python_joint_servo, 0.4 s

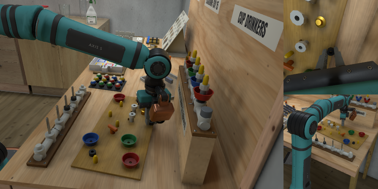R joints -2 10 95 0 75 74, 752 29 29, 0 0 -100, 95 32 0, 20. Camera 729 -625 496, -3 88 -48, 100 6 6
arm.servo_j([-0.043, 0.175, 1.663, -0.002, 1.303, 1.284])
arm.gripper.move(0.020)

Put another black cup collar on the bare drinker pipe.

arm.servo_j([-0.021, 0.057, 1.707, -0.001, 1.374, 1.196])
arm.gripper.move(0.016)
